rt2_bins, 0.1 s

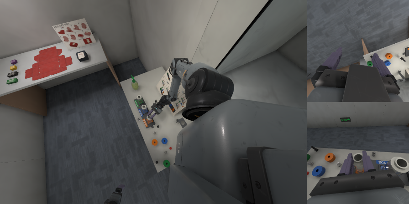R 249 -309 162, 55 66 -52, 78 -63 2, 29. L 315 235 315, 0 0 -100, 0 -100 0, 94. Base. Head -80 66. Camera 170 -58 1072, 7 -40 -91, -98 -18 0

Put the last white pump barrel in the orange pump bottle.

0 129 128 126 128 128 128 186 128 128 128 128 128 128 0 128 128 128 128 128
